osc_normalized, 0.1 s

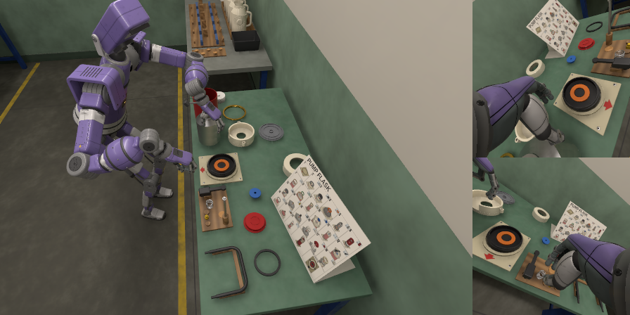R 449 -371 232, 1 0 -100, 98 18 1, 18, tips 15 31 124, 24 63 126, 6 63 125, -10 41 66. L 500 -56 197, -12 3 -99, -95 27 12, 71, tips 15 -4 124, 24 -90 125, 6 -90 125, -10 -40 66. Base. Camera 746 -1066 1122, -8 66 -75, 99 12 0

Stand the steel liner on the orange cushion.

[0.000, 0.000, 0.000, 0.000, 0.000, 0.000, 0.64, 0.000, 0.000, 0.000, 0.000, 0.000, 0.000, 0.000, 0.000, 0.000, 0.000, 0.000, 0.000, -0.052, 0.117, 0.077, -0.017, -0.030, -0.057, -0.47, 0.000, 0.000, 0.000, 0.000, 0.000, 0.000, 0.000, 0.000, 0.000, 0.000, 0.000, 0.000, 0.000, 0.000, 0.000]
